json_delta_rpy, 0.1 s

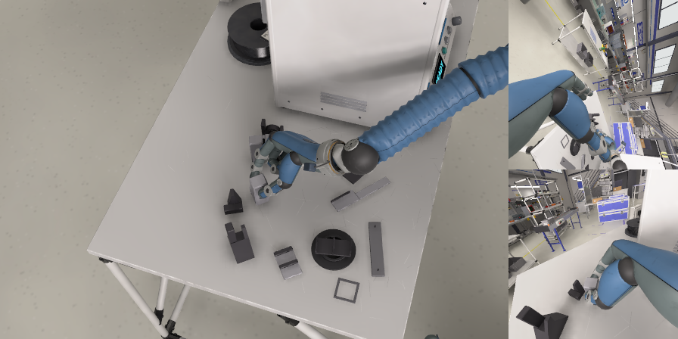R 1006 -168 1087, 50 41 -76, 64 -77 0, 15, tips 27 44 198, 29 100 199, 11 69 109, -18 65 97. L 615 261 1322, 59 -81 3, -75 -53 40, 154, tips 26 17 196, 37 -167 198, 7 -168 200, -22 -169 194. Camera 669 531 2386, 24 -48 -85, -94 -32 -9

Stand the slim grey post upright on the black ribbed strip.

{"right": {"position": {"x": 0.1, "y": 0.0, "z": 0.7}, "grip": 0.00, "middle": {"middle_x": 0.0, "middle_y": -0.1, "middle_z": -1.5}, "ring": {"ring_x": 0.0, "ring_y": 0.4, "ring_z": -2.0}}}
